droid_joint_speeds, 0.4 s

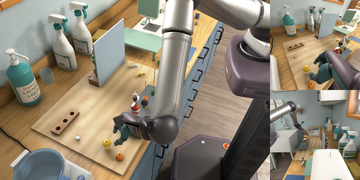R joints -29 67 42 85 90 -83 6, 491 358 962, 47 17 -87, 34 -94 0, 19, tips 15 23 124, 15 70 125, 6 44 75, -10 40 66, -21 39 60. Torso joints 815. Base. Camera 338 780 1608, 15 -70 -70, -98 -22 0

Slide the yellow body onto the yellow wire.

[-0.01, 0.11, -0.05, -0.14, -0.05, 0.05, -0.06, 0.76, 0.000, -0.008, 0.000, 0.002, 0.010, 0.001, 0.000, 0.000, 0.000, 0.000, 0.000, 0.000, 0.000, 0.000, 0.000, 0.000, 0.000, 0.000, 0.000]
